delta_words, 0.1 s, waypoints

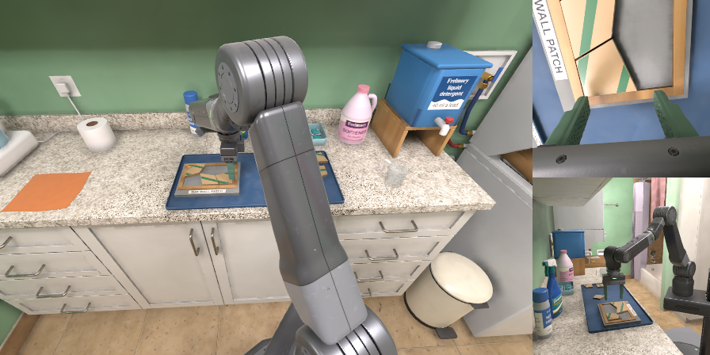R -113 531 638, 0 100 0, -1 0 100, 69. Camera 1466, 0 67 74, 100 0 0

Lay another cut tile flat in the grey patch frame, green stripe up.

R right 79 away 48 cw 26
